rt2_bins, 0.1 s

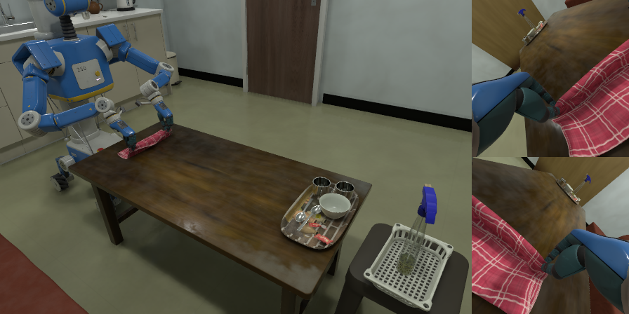R 603 -183 53, 0 0 -100, 100 -4 0, 0, tips 16 39 123, 17 54 125, 6 45 63. L 614 47 54, 0 0 -100, -100 4 0, 0, tips 16 -38 124, 17 -52 125, 6 -45 63. Base. Camera 1740 -977 768, -48 70 -52, 84 55 -4

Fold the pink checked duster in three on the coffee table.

0 120 128 125 128 128 128 255 128 128 128 128 128 128 128 128 128 121 128 125 128 128 128 255 128 128 128 128 128 128 128 128 128 128 128 128
